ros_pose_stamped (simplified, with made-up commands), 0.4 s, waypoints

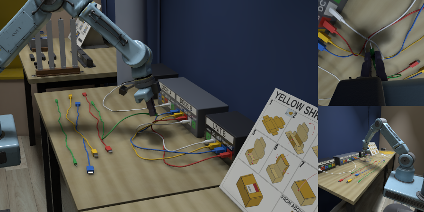R 612 -226 91, 22 -15 -96, -56 -83 1, 8. Base. Camera 125 -1620 608, 32 89 -32, 94 -34 0
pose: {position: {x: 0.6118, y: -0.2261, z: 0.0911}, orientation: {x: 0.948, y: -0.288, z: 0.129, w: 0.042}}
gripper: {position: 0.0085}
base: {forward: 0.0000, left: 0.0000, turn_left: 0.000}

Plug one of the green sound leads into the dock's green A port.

pose: {position: {x: 0.6689, y: -0.0789, z: 0.0791}, orientation: {x: 0.988, y: -0.062, z: 0.139, w: 0.012}}
gripper: {position: 0.0000}
base: {forward: 0.0001, left: 0.0001, turn_left: 0.000}
